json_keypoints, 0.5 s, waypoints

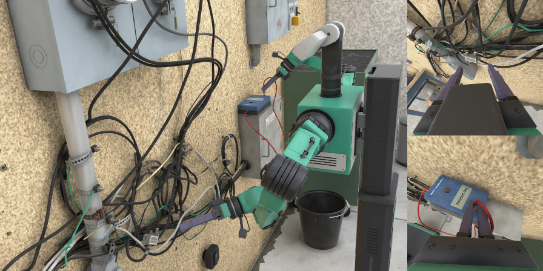R 469 -568 1010, 69 21 -69, 29 -96 0, 9. L 385 404 857, 78 58 -24, 38 -73 -57, 60. Camera -192 1306 1550, 44 -82 -36, -89 -45 -8
{"right": {"points": [386.3, -593.9, 1092.8, 464.9, -554.4, 1009.9, 473.5, -582.3, 1009.9]}, "left": {"points": [291.3, 333.7, 885.3, 399.8, 374.2, 834.2, 369.5, 433.0, 879.8]}}

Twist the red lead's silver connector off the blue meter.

{"right": {"points": [386.0, -594.2, 1095.8, 465.0, -556.1, 1012.9, 472.8, -581.4, 1012.9]}, "left": {"points": [291.3, 333.5, 885.4, 399.8, 374.0, 834.4, 369.5, 432.9, 879.9]}}
